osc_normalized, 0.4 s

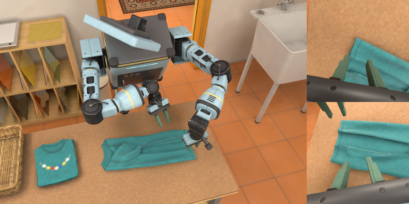R 435 51 910, 54 22 -82, 32 -95 -5, 39. L 598 151 884, -9 0 -100, 15 -99 -2, 39. Base. Camera 1260 -228 2048, -64 17 -75, 26 97 0

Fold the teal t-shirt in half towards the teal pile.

[0.034, 0.271, -0.066, -0.021, 0.036, -0.288, 0.30, 0.015, -0.016, -0.095, -0.020, 0.084, -0.248, 0.30, 0.000, 0.000, 0.000]
